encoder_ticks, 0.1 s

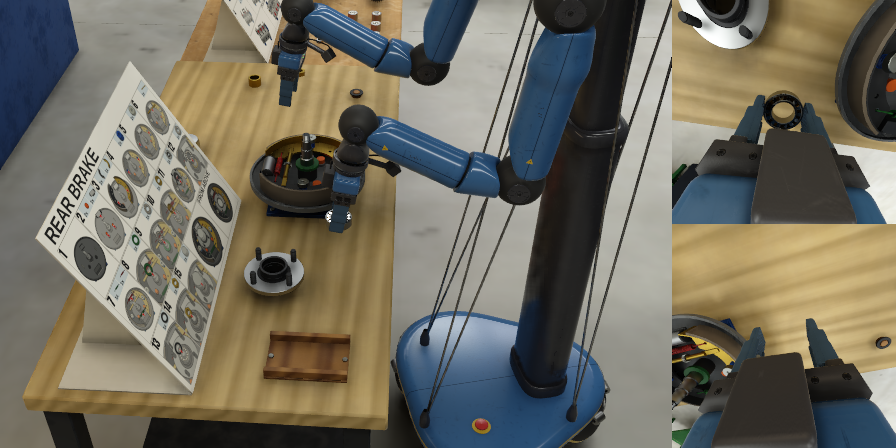R joints 20 9 109 0 -110 0, 477 -360 996, 13 -5 -99, -34 -94 0, 60. L joints -21 0 113 -2 -103 6, 439 88 961, 18 -4 -98, -25 -97 -1, 53. Torso joints 790. Base. Camera 677 1421 2038, -13 -77 -63, -98 18 -1
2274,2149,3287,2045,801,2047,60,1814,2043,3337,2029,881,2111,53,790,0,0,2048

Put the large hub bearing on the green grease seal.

2274,2148,3288,2046,801,2047,60,1733,2113,3326,2019,820,2186,43,790,0,0,2048
